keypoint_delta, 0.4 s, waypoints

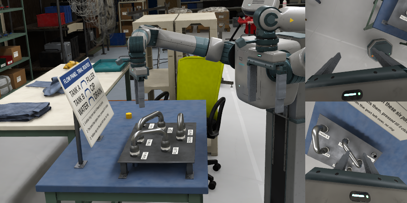R -81 507 1736, 0 100 -1, -27 1 96, 52. L 330 376 1219, 0 100 0, -36 0 93, 128. Base. Camera 725, -1 28 96, 100 5 0

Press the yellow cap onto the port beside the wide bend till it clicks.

R469511656501501503501499503 L500500500500500500500499500 B500500500
